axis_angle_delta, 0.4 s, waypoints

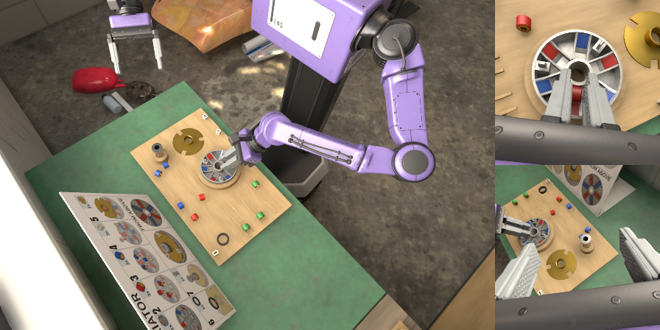R 510 -210 1068, 48 64 -59, 80 -60 0, 94. L 475 58 841, 52 -40 -76, -62 -79 0, 18. Base. Camera 791 377 1714, -36 -27 -89, -67 74 5

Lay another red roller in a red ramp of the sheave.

right position: 0.0 0.0 0.0
left position: 0.0 0.0 1.0; gripper: 3.0
base: 0.0 0.0 0.0
